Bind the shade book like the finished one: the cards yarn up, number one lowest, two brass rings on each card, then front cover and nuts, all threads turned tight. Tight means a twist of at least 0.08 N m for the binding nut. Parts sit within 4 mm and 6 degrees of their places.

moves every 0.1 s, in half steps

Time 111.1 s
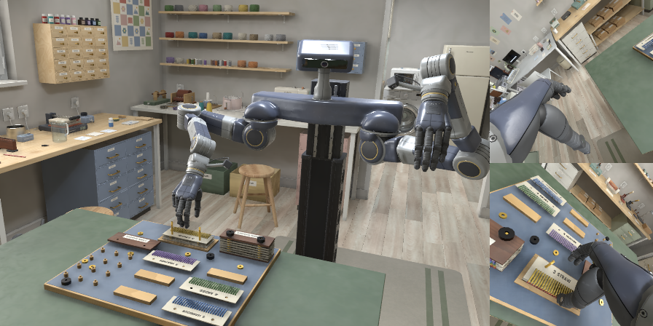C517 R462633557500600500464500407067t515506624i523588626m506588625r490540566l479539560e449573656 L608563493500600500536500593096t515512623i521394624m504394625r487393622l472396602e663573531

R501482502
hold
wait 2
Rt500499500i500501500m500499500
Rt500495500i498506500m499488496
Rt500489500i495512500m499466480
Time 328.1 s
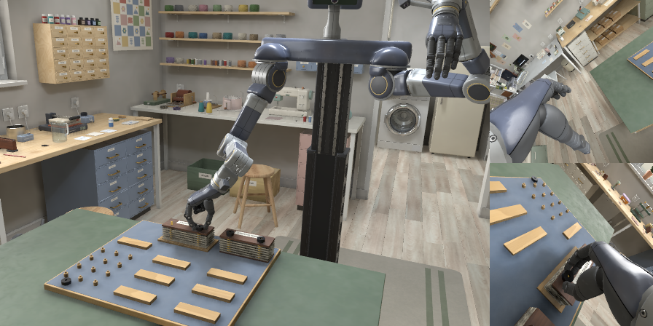C517 R470637549499600499401499510019t513529624i524563626m506563626r490543556l478542551e492596625 L616513513500600500536500593096t515512623i521394624m504394625r487393622l472396602e672523552

Rt501497500i500504500m500503500
R499502503502498499500t501496500i500504500m500504500
Rt501496500i500505500m500505500r500498504l500499501
Rl501498505
Rr500498507l500499504
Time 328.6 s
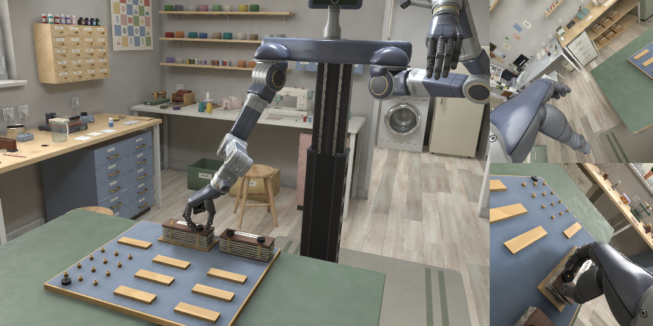C517 R470637549500600500400500510030t515524624i524569626m506569626r490542559l478540553e492595625 L616513513500600500536500593096t515512623i521394624m504394625r487393622l472396602e672523552

Rr500499504l500499503
Rl500500502
R499500503498498501500r500500502
R499498503498490501500l501500502e490498506
R498496501500480500500r500500502
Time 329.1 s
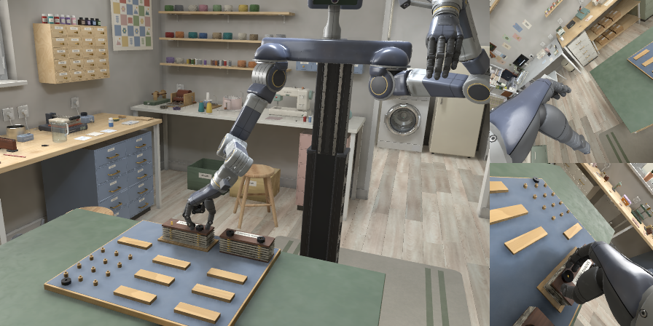C517 R470637549499600500400499507031t515524624i524570626m506570626r490541564l478540557e491596626 L616513513500600500536500593096t515512623i521394624m504394625r487393622l472396602e672523552

R498496501500472500500r500500502l500500502
R499500503500466500500l500500502
R500502504500454500500
R499502503500444500500
R501502502500450500500
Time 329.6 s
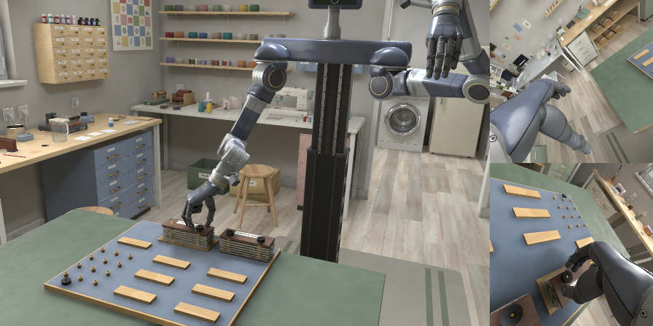C517 R469636549500600500405500469031t515524624i524570626m506570626r490541566l478539559e492598636 L616513513500600500536500593096t515512623i521394624m504394625r487393622l472396602e672523552

R501502502500460500500e498502532
R499504503500464500500
R499508503499466498500t500504500i500495500m500495500
R500508504499478498500t500505500i500494500
Ri500494500m500494500
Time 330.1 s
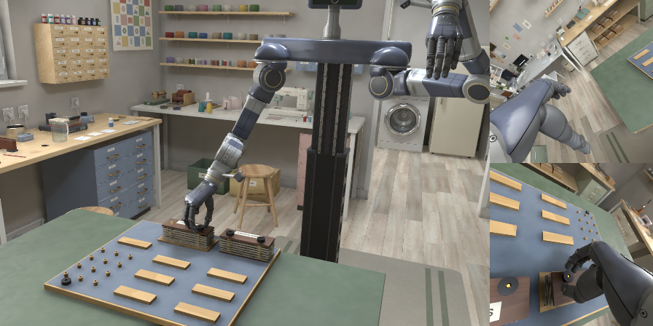C517 R469637549500600500420500440025t515527624i524566626m506566626r490541566l478540559e493599644 L616513513500600500536500593096t515512623i521394624m504394625r487393622l472396602e672523552

Rt500504500i500493500m500494500
R500500500500500500500t500504500i500494500m500494500
Rt501500500i500498499m500499499
R501502502t501508498i499496498m500497498l501500499
Rt502515495i498493497m500494496r500500497l500500497
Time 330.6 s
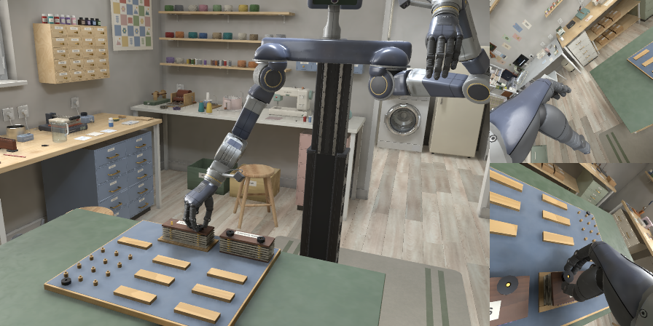C517 R469637549500600500420500440018t515529624i524562625m506562625r490541565l479540559e493599644 L616513513500600500536500593096t515512623i521394624m504394625r487393622l472396602e672523552

R501502502500504500500t502519494i498491497m500492497l501500497
R501500502498516501500
R499500503498526501500i498490497m499491497r499500497l501501498
R499500503500530500500l500500498
R499500503500532500500t504518495m499490496r500500497l500500498
